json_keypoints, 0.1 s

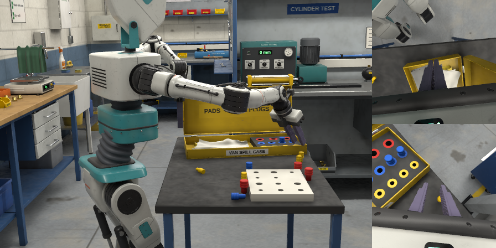R 651 -342 85, 56 10 -82, 18 -98 0, 33. L 309 45 125, 0 0 -100, 49 87 0, 3. Base. Camera -621 -1687 576, 47 85 -22, 87 -49 -3
{"right": {"points": [583.2, -354.0, 183.2, 646.0, -315.5, 84.8, 655.7, -368.0, 84.8]}, "left": {"points": [309.6, 45.8, 245.5, 315.0, 55.3, 125.4, 303.8, 35.6, 125.5]}, "base": [0.0, 0.0, 0.000]}

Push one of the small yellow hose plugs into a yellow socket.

{"right": {"points": [573.0, -379.8, 166.0, 635.6, -341.2, 67.5, 645.3, -393.7, 67.5]}, "left": {"points": [309.9, 46.0, 245.4, 316.2, 57.2, 125.4, 303.2, 34.3, 125.4]}, "base": [-0.1, 0.1, 0.000]}
